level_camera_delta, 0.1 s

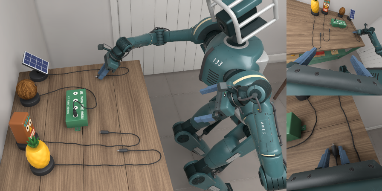R -223 992 1213, -60 79 -12, -18 1 98, 29. L 198 756 756, -72 61 33, 26 -21 94, 110. Base. Camera 1847, 0 68 73, 100 1 0

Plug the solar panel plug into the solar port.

R500500500500500500471 L500500500 B500500500
